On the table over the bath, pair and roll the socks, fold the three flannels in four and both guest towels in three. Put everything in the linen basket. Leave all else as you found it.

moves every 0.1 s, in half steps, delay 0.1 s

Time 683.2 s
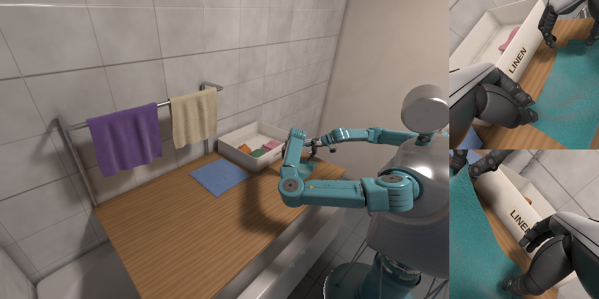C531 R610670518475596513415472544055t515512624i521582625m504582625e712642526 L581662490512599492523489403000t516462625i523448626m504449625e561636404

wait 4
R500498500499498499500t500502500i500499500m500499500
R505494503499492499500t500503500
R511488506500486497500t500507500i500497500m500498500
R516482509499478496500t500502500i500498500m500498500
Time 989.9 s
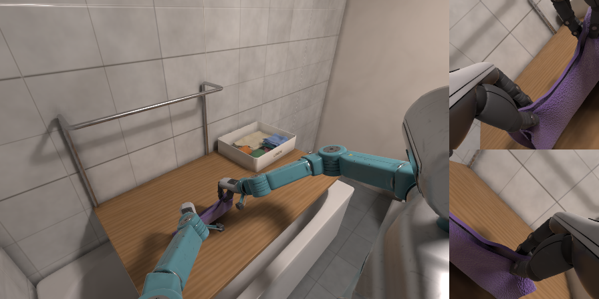C531 R495657423477595522431468565004t515534626i522552626m503553627e594606413 L464657391489595530535532412004t515467626i521448626m503449626e473598285

R481450517 L482452516499500499500
R486448515e490466504 L485448513
R492446509 L490446509501500501500
R493446507501500501500 L493444507
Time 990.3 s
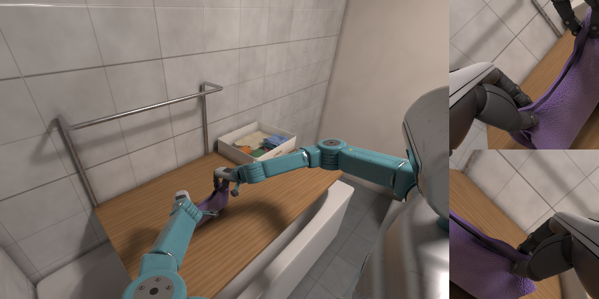C531 R491646426477595522431468565003t515534626i522552626m503553627e592599413 L461646394489595530535532412004t515467626i521448626m503449626e473590287

R496446504503500503500 L496446504503500503500
R497446503504500504500 L497446503503500503500
R500444500504500504500 L500444500504500504500
R503444497504500504500 L503442497504500504500e498468491
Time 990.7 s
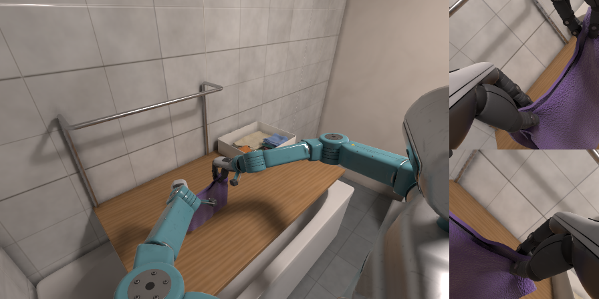C531 R491634427474594524432465564003t515534626i522552626m503553627e592595414 L460634395487594532534535413004t515467626i521448626m503449626e473584286

R506444495504500504500 L507446493504500504500e497468484
R509446492503500503500 L508448491504500504500
R509454492503500503500e508474506 L508452491503500503500
R509460492503500503500 L507458493503500503500
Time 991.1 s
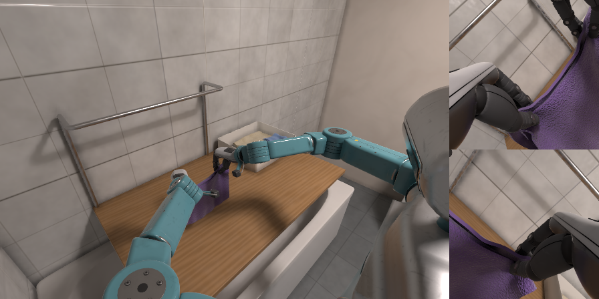C531 R492622425472592526433461563003t515534626i522552626m503553627e594590416 L462623393484592535533538414004t516467626i521447626m503449626e472578283

R509470495503502503500 L507470493
R506480495 L506480495501500501500
R503488497 L503488497
hold
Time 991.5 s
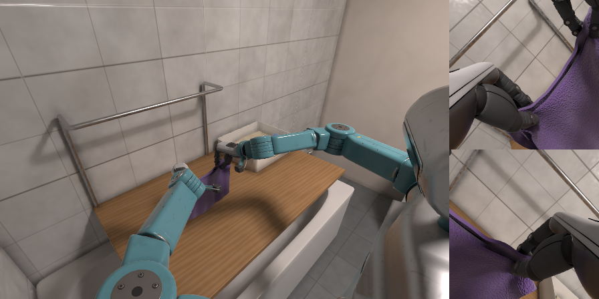C531 R493618424471591528434460563003t515534626i522552626m503553627e595587416 L463618392483592536533540414004t516467626i521447626m503449626e472576281

hold
hold
hold
hold
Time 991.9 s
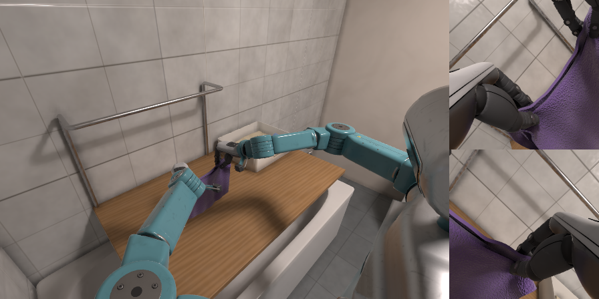C531 R493617424471591528434460563003t515534626i522552626m503553627e595587416 L463618392483592536533540414004t516467626i521447626m503449626e472576281

hold
hold
hold
hold
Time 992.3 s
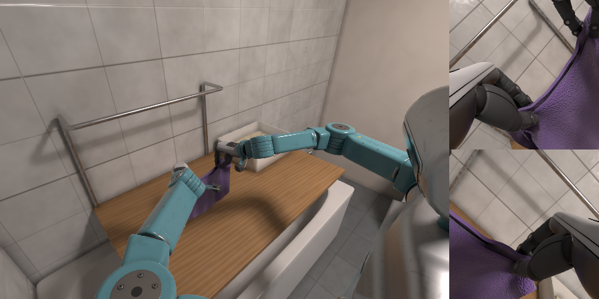C531 R493618424471591528434460563003t515534626i522552626m503553627e595587416 L463618392483592536533540414004t516467626i521447626m503449626e472576281

hold
hold
hold
hold
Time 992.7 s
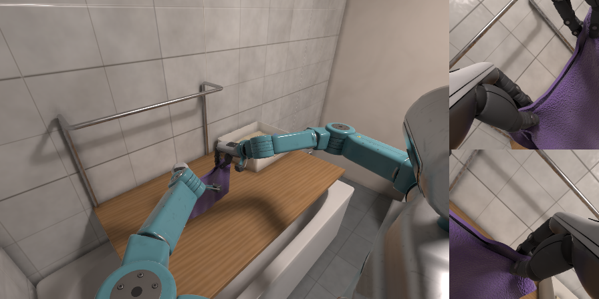C531 R493618424471591528434460563003t515534626i522552626m503553627e595587416 L463618392483592536533540414004t516467626i521447626m503449626e472576281

hold
hold
hold
hold
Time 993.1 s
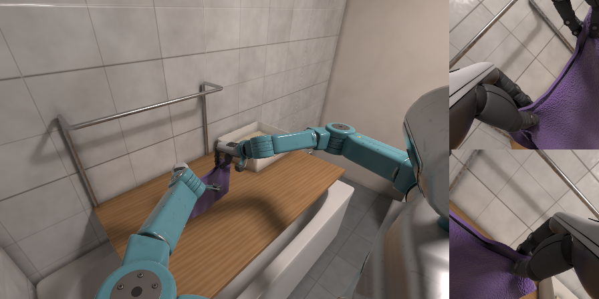C531 R493618424471591528434460563003t515534626i522552626m503553627e595587416 L463618392483592536533540414004t516467626i521447626m503449626e472576281

hold
B501498500
B502493500
B503487499
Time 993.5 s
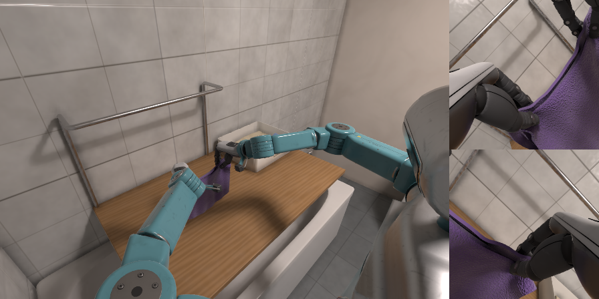C531 R494617425471591528434460563003t515534626i522552626m503553627e595587417 L463618393483592536533540414004t516467626i521447626m503449626e472576282

B504480498
B506473498
B507466498
B508461498
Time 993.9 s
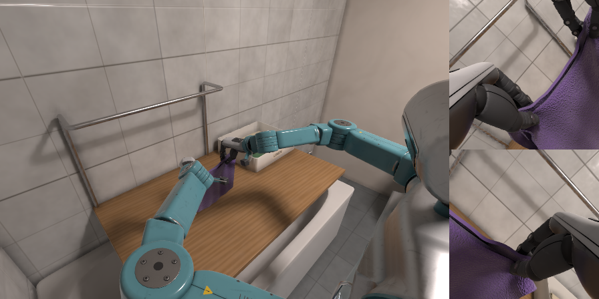C531 R501617436471591528434460564003t515534626i522552626m503553627e602587427 L470618404483592536532540414004t516467626i521447626m503449626e478576293

B509456498
B510451497
B511446497
Li499512496 B512442497
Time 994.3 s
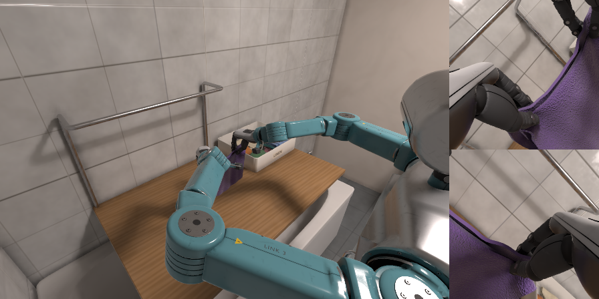C531 R514617455471591528435460564003t515534626i522552626m503553627e615587446 L483618423484592536532540414004t516467626i521447626m503449626e490576313

B513439496
B513436496
B513434496
B514432496
